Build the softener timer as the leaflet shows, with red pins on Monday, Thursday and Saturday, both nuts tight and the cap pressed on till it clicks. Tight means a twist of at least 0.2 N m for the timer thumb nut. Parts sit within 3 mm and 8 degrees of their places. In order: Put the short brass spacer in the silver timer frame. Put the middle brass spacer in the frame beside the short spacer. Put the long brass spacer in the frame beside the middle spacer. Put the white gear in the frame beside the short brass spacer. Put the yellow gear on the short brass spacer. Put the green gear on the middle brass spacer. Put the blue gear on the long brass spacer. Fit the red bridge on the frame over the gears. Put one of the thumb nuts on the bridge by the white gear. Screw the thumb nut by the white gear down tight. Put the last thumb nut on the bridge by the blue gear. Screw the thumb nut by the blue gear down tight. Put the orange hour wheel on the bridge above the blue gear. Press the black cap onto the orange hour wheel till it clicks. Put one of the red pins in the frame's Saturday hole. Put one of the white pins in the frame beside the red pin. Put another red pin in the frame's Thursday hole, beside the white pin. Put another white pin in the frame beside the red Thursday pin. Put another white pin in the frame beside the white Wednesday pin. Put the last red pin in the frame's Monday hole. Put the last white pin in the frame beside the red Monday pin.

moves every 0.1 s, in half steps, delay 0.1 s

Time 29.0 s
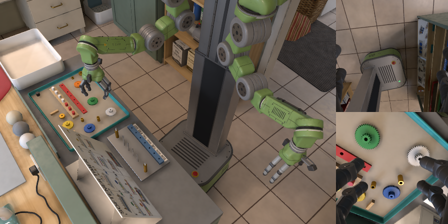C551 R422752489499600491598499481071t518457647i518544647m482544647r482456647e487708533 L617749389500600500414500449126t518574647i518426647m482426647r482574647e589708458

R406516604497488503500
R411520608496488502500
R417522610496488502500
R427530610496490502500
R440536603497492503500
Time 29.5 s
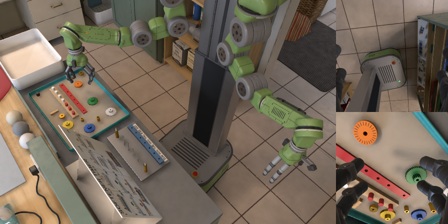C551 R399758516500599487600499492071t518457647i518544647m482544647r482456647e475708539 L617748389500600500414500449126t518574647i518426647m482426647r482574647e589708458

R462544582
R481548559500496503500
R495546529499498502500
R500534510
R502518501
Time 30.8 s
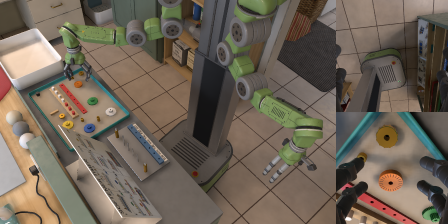C551 R392771531500599486600500495071t518457647i518544647m482544647r482456647e469712545 L617748390500600500414500449126t518574647i518426647m482426647r482574647e589708458

hold
hold
R502508501
R502516501
R502514501
hold
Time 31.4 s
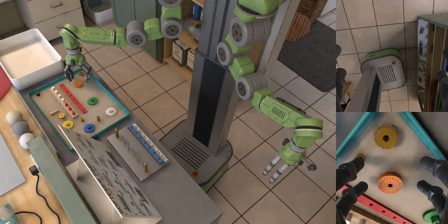C551 R392772531499599486600500495071t518457647i518544647m482544647r482456647e469712545 L617748390500600500414500449126t518574647i518426647m482426647r482574647e589708458

R503504500500500500500t500499500
hold
R502502501
R499502502t500499500
R496502502
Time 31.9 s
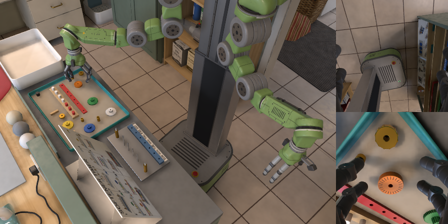C551 R392773531499599486600501495071t518457647i518544647m482544647r482456647e469713545 L617749389500600500414500449126t518574647i518426647m482426647r482574647e589708458

R492502504t500498500
R488502503
R488502503
R490500502
R496500502
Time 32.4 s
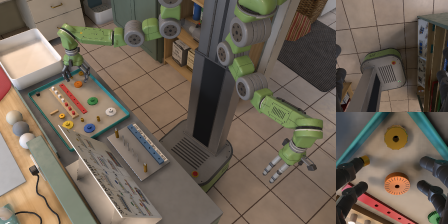C551 R389773531499599486600500495073t519455647i518544647m482544647r482456647e467712545 L617748389500600500414500449126t518574647i518426647m482426647r482574647e589708458

hold
hold
R502482501t500501500i500499500m500499500r500501500
R499466502502494501500t500507500i500494500m500493500r500507500
R490458502506468502500t500512500i500488500m500488500r500512500
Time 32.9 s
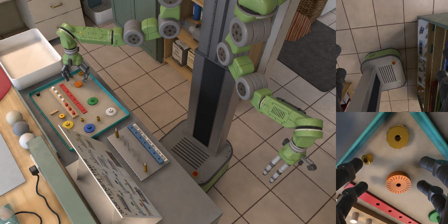C551 R388771531499599486600500495073t519455647i518544647m482543647r482457647e466711545 L617748390500600500414500449126t518574647i518426647m482426647r482574647e589708458

R485464503510442500500t500512500i500488500m500488500r500512500
R476478504512428502500t500512500i500488500m500488500r500512500
R471494505513424503500t500512500i500488500m500488500r500512500
R473514504513428506500t500512500i500487500m500487500r500513500
R481526505509436508500t500504499i500493498m500493498r500507498
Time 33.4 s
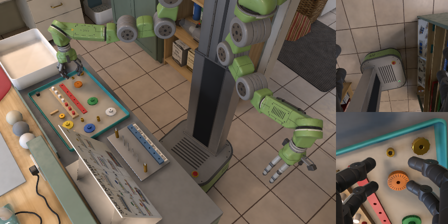C551 R384766532502600495591500542041t519472647i518529647m482528647r482472647e459704543 L617748389500600500414500449126t518574647i518426647m482426647r482574647e589708458

R493530502505460507500t500516494i500477491m500477491r500523491
R500526503t500503500i500497500m500497500r500503500
R502514501502498501500t500512497i500484495m500484495r500516495
Rt500495503i500507504m500508504r500492504
hold
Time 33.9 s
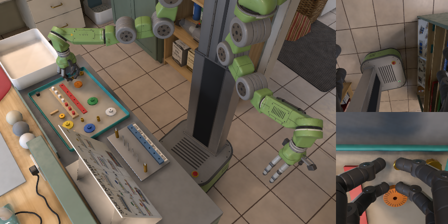C551 R381772532500600500574500567007t519487644i518510643m482509643r482491643e458705542 L617748390500600500414500449126t518574647i518426647m482426647r482574647e589708458

R502500501
Rt500498501
R510500500
R517502498
R520508498i500501500
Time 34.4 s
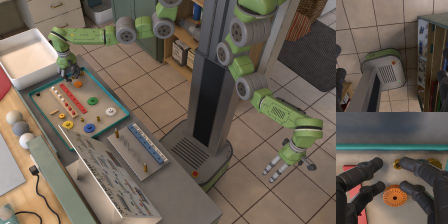C551 R382772532500600500574500567020t519481647i518518646m482518646r482482646e458705541 L617748390500600500414500449126t518574647i518426647m482426647r482574647e589708458

R516512500
R510514500
R504514501
R502510501
hold
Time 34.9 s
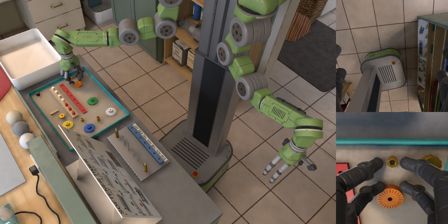C551 R384775532500600500574500567021t518482647i518518646m482518646r482482646e461708541 L617748390500600500414500449126t518574647i518426647m482426647r482574647e589708458

hold
R503502503t500503500i500498500m500498500r500502500
R505502504t500505500i500496500m500496500r500504500e502496501
Re502496501
Rt500505500i500496500m500496500r500504500
Rt500505500i500496500m500496500r500504500
Rt500505500i500496500m500496500r500504500
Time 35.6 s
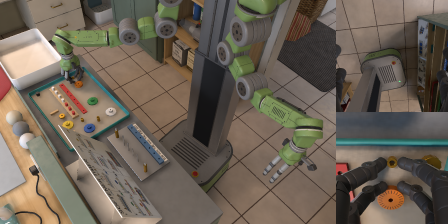C551 R385775532500600500574500567013t518486647i518515646m482514646r482486646e461707542 L617748389500600500414500449126t518574647i518426647m482426647r482574647e589708458

Rt500499500i500501500m500496500r500504500
Rm500496500r500504500
Rm500496500r500504500
Rt500499500m500496500r500504500
Rm500496500r500504500
